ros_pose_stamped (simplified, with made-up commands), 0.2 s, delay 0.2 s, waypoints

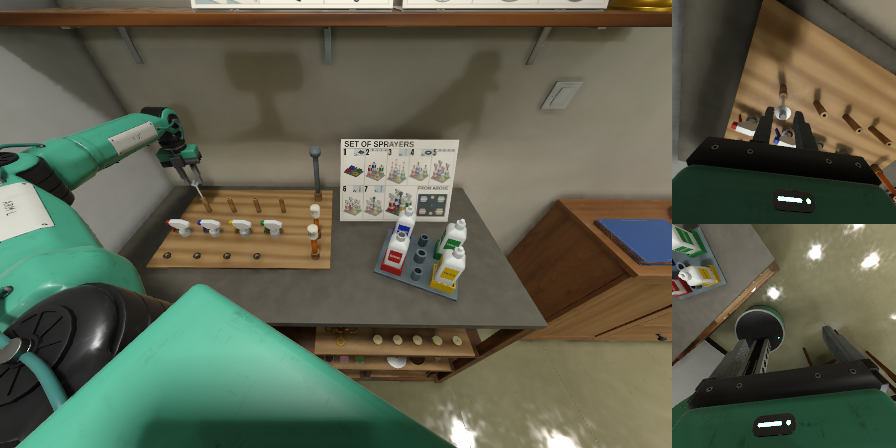R 451 -365 1293, 0 0 -100, 0 -100 0, 110. L 461 811 1022, 0 0 -100, 69 -73 0, 29. Base. Head 29 46. Camera 124 41 1488, 61 34 -72, 49 -87 0
right_pose: {position: {x: 0.4515, y: -0.3652, z: 1.2934}, orientation: {x: -1.000, y: 0.000, z: 0.001, w: 0.000}}
right_gripper: {position: 0.1100}
left_pose: {position: {x: 0.4609, y: 0.8107, z: 1.0216}, orientation: {x: 0.929, y: 0.370, z: 0.000, w: 0.001}}
left_gripper: {position: 0.0295}
base: {forward: 0.0000, left: 0.0000, turn_left: 0.000}
head: {pan: 0.508, tilt: 0.799}

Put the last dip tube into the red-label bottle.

right_pose: {position: {x: 0.4516, y: -0.3661, z: 1.2931}, orientation: {x: -1.000, y: 0.000, z: 0.001, w: 0.000}}
left_pose: {position: {x: 0.4617, y: 0.8104, z: 1.0210}, orientation: {x: 0.929, y: 0.370, z: 0.000, w: 0.001}}
left_gripper: {position: 0.0005}
base: {forward: 0.0001, left: 0.0000, turn_left: 0.000}
